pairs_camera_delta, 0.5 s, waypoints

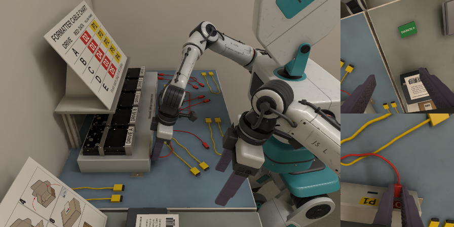R -54 151 944, -25 78 57, -2 59 -81, 14. L 125 169 633, -24 76 61, -15 59 -79, 90. Base. Camera 722, -1 -80 -60

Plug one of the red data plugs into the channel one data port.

R: position x=+3 y=-1 z=+0 rotation rx=+0.2 ry=+0.3 rz=-0.3 grip=+33 | L: position x=+0 y=+0 z=+0 | base forward=+0 left=+0 turn_left=+0.0
